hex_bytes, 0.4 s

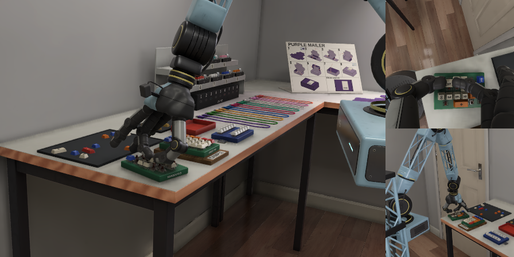R -78 302 919, -30 93 -23, -69 -4 73, 10, tips 0 -19 158, 30 110 168, 0 15 161, -30 110 168. Camera 340, 1 24 97, 100 -4 0

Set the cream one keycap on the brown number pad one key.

8027FE82C8308037F5FFF800800800800800800800800800800800800
